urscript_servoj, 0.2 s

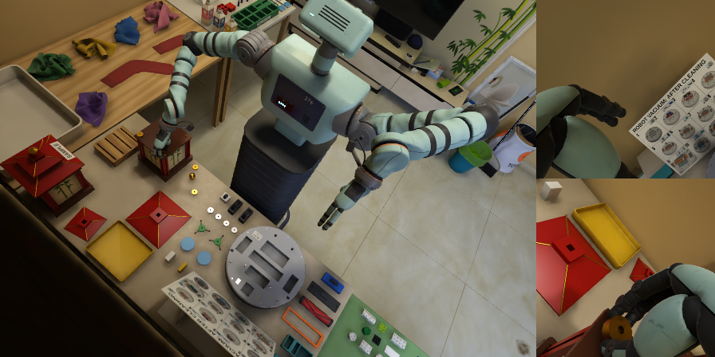R joints -4 64 -26 115 45 -52 52, 352 -349 193, -1 1 -100, 99 12 -1, 17, tips 11 23 104, 21 51 105, 5 54 105. L joints 11 137 10 122 134 -61 58, 365 290 641, 1 0 -100, -100 -1 -1, 81, tips 13 10 103, 18 -89 104, 3 -90 105. Torso joints 441. Base. Camera 816 234 1320, -51 -15 -85, -59 78 22
servoj([-0.0764, 1.1085, -0.4584, 2.0028, 0.7792, -0.9145, 0.9020]) # right
rq_move(201) # right
set_thumb([0.011, 0.023, 0.104]) # right
set_index([0.021, 0.051, 0.105]) # right
set_middle([0.005, 0.054, 0.105]) # right
servoj([0.1944, 2.3983, 0.1806, 2.1253, 2.3400, -1.0626, 1.0091]) # left
rq_move(0) # left
set_thumb([0.013, 0.010, 0.103]) # left
set_index([0.018, -0.089, 0.104]) # left
set_middle([0.003, -0.090, 0.105]) # left
set_torso([0.441])
set_base([0.000, 0.000, 0.0000])

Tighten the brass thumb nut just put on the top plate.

servoj([-0.1255, 0.8553, -0.3420, 2.0610, 0.5895, -1.3690, 1.3760]) # right
rq_move(249) # right
set_thumb([0.014, 0.036, 0.101]) # right
set_index([0.019, 0.045, 0.104]) # right
set_middle([0.005, 0.046, 0.103]) # right
servoj([0.1937, 2.3997, 0.1815, 2.1253, 2.3398, -1.0621, 1.0097]) # left
